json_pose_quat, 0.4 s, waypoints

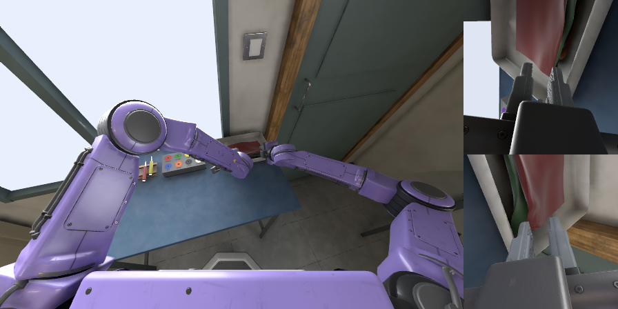R 611 -157 62, 69 17 -70, 68 17 71, 22. L 570 8 62, 69 17 -70, -68 -16 -71, 21. Base. Head 0 52. Camera 125 0 652, 62 0 -79, 0 -100 0
{"right": {"position": [0.611, -0.157, 0.062], "rotation": [0.238, 0.567, 0.727, 0.306], "gripper": 0.022}, "left": {"position": [0.570, 0.008, 0.062], "rotation": [0.304, -0.724, 0.570, -0.239], "gripper": 0.021}, "base": [0.000, 0.000, 0.000], "head": [0.000, 0.908]}

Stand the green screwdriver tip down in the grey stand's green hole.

{"right": {"position": [0.596, -0.156, 0.092], "rotation": [0.177, 0.590, 0.754, 0.228], "gripper": 0.037}, "left": {"position": [0.555, 0.010, 0.091], "rotation": [0.227, -0.753, 0.592, -0.176], "gripper": 0.037}, "head": [-0.003, 0.910]}
